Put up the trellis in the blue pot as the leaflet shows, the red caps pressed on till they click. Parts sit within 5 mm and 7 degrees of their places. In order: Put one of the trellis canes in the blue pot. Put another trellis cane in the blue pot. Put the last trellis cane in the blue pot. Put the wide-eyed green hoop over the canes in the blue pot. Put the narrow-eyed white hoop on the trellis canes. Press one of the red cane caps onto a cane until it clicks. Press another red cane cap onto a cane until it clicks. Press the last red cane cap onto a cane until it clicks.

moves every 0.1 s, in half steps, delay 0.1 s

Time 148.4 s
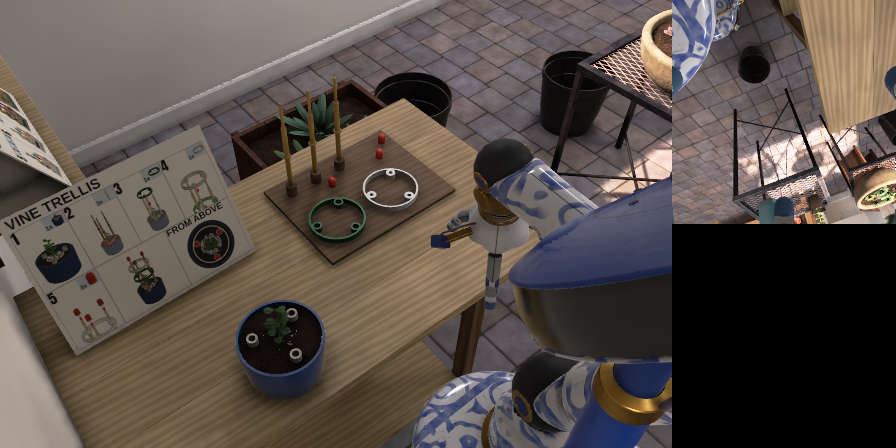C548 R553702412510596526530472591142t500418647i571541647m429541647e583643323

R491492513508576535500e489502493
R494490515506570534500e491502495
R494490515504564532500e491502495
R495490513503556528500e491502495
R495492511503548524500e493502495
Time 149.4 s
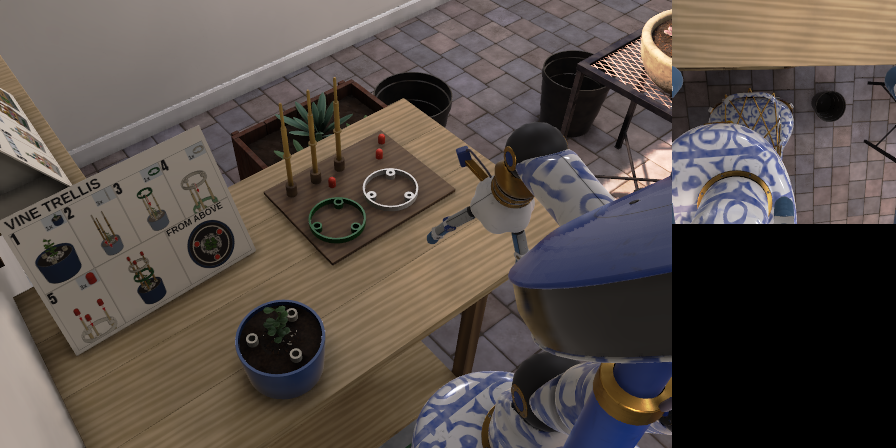C548 R549697418491594532599506510142t500418647i571541647m429541647e578643320

hold
R502500500500500500500
hold
R500500500
hold
R500492500e504492500
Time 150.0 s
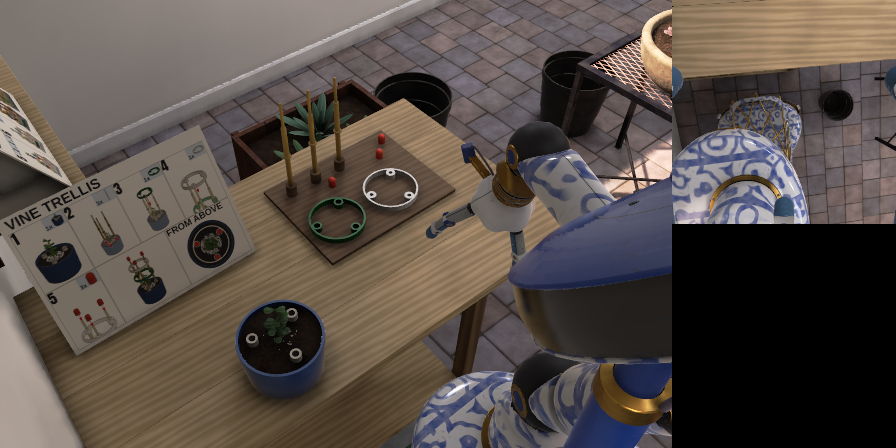C548 R549697419490594532599509505142t500418647i571541647m429541647e578643320

R500476500e504478500
R500462500e500464500
R500452500e500458500
R500450500e500458500
R500456500e500460500
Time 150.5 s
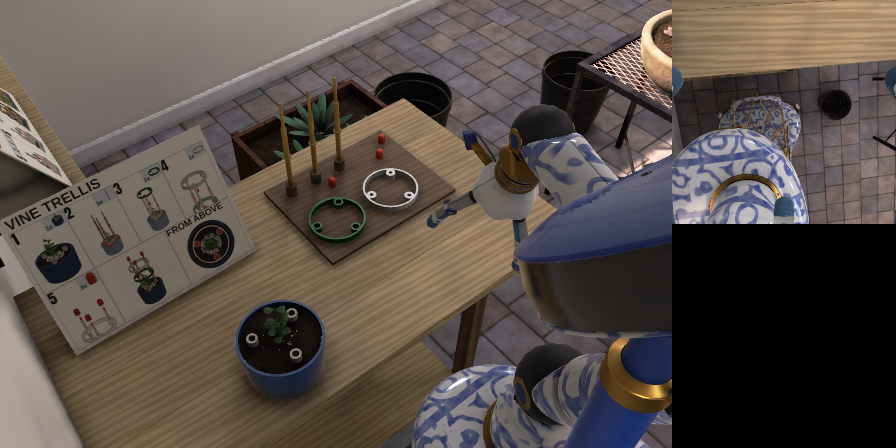C548 R549689419490594533599509505142t500418647i571541647m429541647e578637320

R500466500e500460500
R500484502e500470500
Re500488500
R500500500
hold
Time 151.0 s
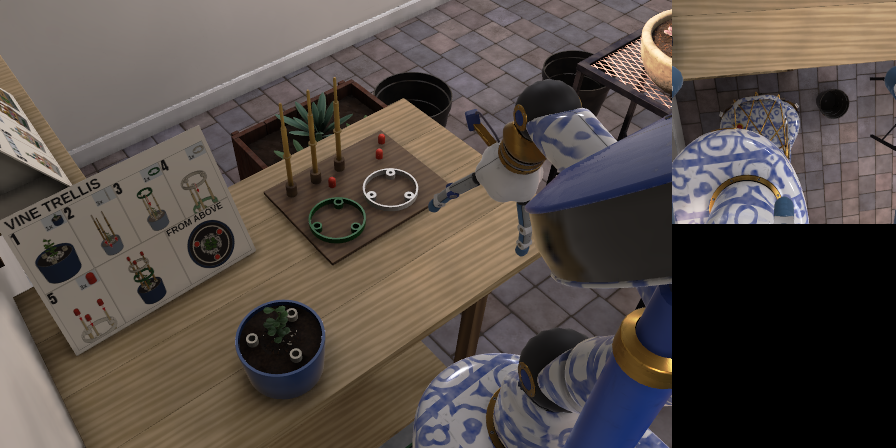C548 R549682419490594532599509505142t500418647i571541647m429541647e578628320

hold
hold
B505498500
B514493500
B524488500
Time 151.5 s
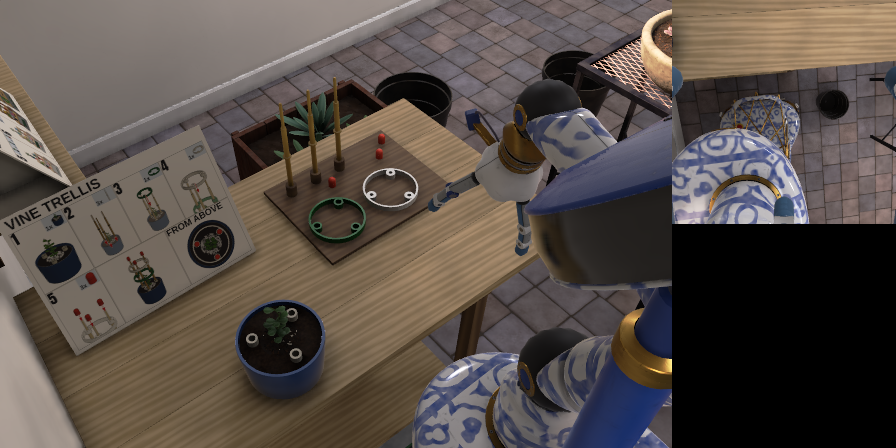C548 R549682420490594533599509505142t500418647i571541647m429541647e578628321

B532484500
B538482500
B541480500
B539481500
B534483500
